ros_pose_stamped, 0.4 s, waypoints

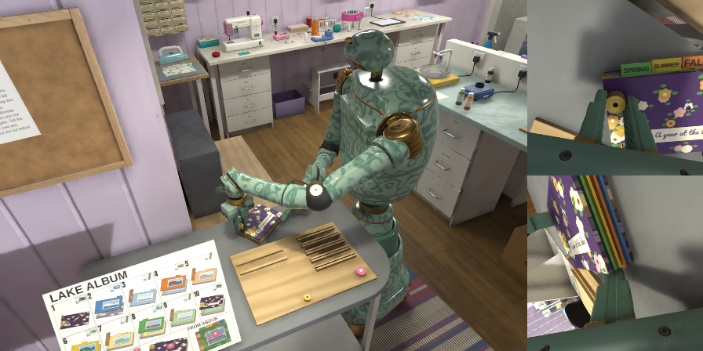R 423 133 20, 69 48 -54, -44 -31 -84, 0. L 591 163 45, 0 0 -100, -87 -50 0, 20. Base. Camera 566 1094 936, -7 -81 -59, -99 13 -7
right_pose: {position: {x: 0.4228, y: 0.1332, z: 0.0203}, orientation: {x: -0.779, y: 0.405, z: -0.223, w: 0.423}}
right_gripper: {position: 0.0000}
left_pose: {position: {x: 0.5906, y: 0.1629, z: 0.0451}, orientation: {x: 0.866, y: -0.501, z: -0.001, w: 0.002}}
left_gripper: {position: 0.0199}
base: {forward: 0.0000, left: 0.0000, turn_left: 0.000}

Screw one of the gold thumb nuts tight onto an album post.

right_pose: {position: {x: 0.4226, y: 0.1333, z: 0.0204}, orientation: {x: -0.779, y: 0.405, z: -0.223, w: 0.424}}
left_pose: {position: {x: 0.5899, y: 0.1633, z: 0.0449}, orientation: {x: 0.862, y: -0.507, z: -0.001, w: 0.003}}
left_gripper: {position: 0.0299}
base: {forward: 0.0000, left: -0.0001, turn_left: 0.001}
